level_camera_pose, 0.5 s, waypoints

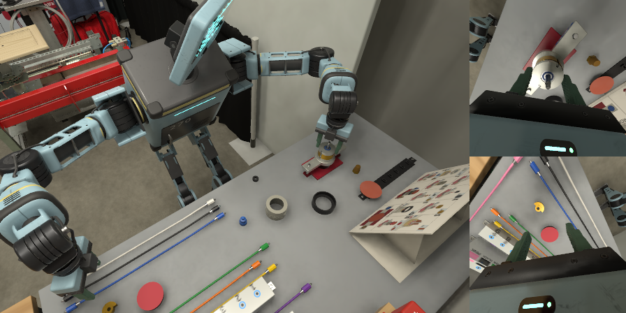R -374 703 209, 0 100 0, -15 0 99, 70. L 315 779 688, 0 100 0, 86 0 -51, 59. Base. Camera 884, -3 77 64, 100 4 0
R406676302500600500485500599070 L579695422500600500586500449059 B500500500

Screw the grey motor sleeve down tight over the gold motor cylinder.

L579695422500600500586500449070
